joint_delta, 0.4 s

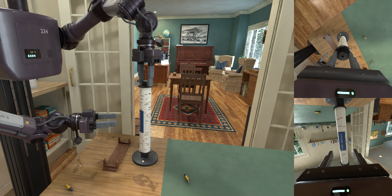R joints 52 38 -118 104 64 -18 47, 500 -11 197, 85 52 -1, -52 85 0, 65. L joints 118 -2 -130 53 -75 47 26, 613 57 351, 0 0 -100, 91 -42 0, 38. Torso joints 861. Base. Camera 842 -543 473, -34 90 -29, 94 35 1

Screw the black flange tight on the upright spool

R500500500501500500500500 L499500506499493495984500 B500500500
